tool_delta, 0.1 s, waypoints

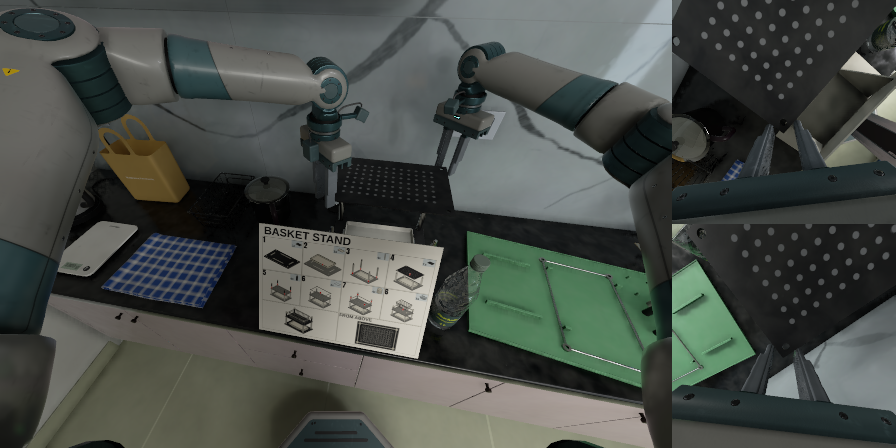R 320 394 609, 4 100 1, -57 1 82, 33. L -26 396 473, -2 100 -1, 58 1 -82, 34. Base. Head 0 46. Camera 1527, 0 72 69, 100 -1 0

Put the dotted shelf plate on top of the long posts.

R507503500498504500495 L513506497500503501494 B500500501 E499500
